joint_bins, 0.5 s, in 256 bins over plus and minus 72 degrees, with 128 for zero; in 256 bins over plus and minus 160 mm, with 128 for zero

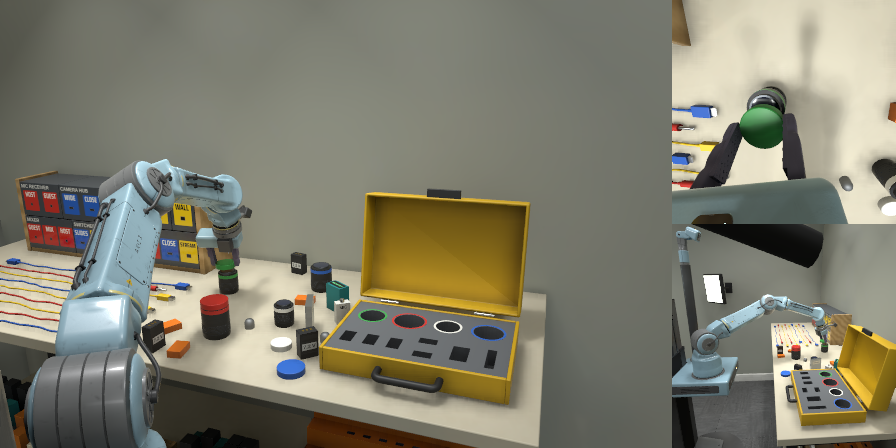R joints -35 63 -36 54 20 61 152, 759 261 89, 33 8 -94, 25 -97 0, 48. Torso joints 490. Base. Camera -336 -465 544, 89 37 -27, 38 -93 -2

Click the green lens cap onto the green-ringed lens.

129 130 128 125 128 129 128 135 128 128 128 128
